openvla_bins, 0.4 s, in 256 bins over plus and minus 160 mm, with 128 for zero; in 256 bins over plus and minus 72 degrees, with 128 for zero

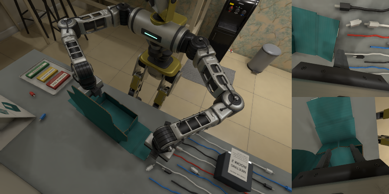R -257 11 751, -7 55 83, 59 -65 48, 60. L 43 248 656, -8 56 83, 80 53 -27, 0. Base. Camera 1579, 8 -55 -83

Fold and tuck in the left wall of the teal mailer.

128 128 128 128 128 128 138 126 140 147 128 128 128 0 128 128 128
